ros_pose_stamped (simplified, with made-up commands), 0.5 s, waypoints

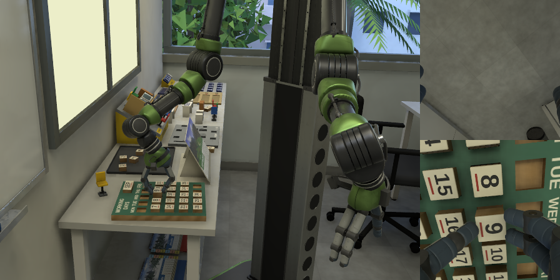R 395 -173 53, 0 0 -100, 76 -65 0, 25, tips 0 -20 145, 12 22 147, -12 22 146. L 442 594 234, 0 0 -100, -100 0 0, 126, tips 0 75 145, 12 -74 147, -12 -74 147. Base. Camera 1198 956 720, -64 -69 -33, -74 67 3
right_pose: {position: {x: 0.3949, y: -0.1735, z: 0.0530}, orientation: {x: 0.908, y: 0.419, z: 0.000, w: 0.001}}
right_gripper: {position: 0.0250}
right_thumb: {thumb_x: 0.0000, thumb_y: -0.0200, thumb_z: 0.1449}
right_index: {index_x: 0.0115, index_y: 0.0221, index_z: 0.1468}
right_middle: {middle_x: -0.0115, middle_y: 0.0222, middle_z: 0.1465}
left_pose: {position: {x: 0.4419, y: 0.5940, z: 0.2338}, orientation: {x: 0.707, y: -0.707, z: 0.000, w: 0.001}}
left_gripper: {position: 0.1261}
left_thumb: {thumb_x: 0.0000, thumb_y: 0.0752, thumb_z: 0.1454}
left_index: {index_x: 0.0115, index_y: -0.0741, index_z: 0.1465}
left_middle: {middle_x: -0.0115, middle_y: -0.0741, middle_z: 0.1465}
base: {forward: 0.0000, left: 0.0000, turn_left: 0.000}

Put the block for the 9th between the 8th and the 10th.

right_pose: {position: {x: 0.3947, y: -0.1735, z: 0.0414}, orientation: {x: 0.908, y: 0.419, z: 0.001, w: 0.001}}
right_gripper: {position: 0.0105}
right_thumb: {thumb_x: 0.0000, thumb_y: -0.0096, thumb_z: 0.1412}
right_index: {index_x: 0.0115, index_y: 0.0121, index_z: 0.1438}
right_middle: {middle_x: -0.0115, middle_y: 0.0144, middle_z: 0.1443}
left_pose: {position: {x: 0.4417, y: 0.5941, z: 0.2338}, orientation: {x: 0.707, y: -0.707, z: 0.000, w: 0.001}}
base: {forward: -0.0001, left: 0.0001, turn_left: 0.000}
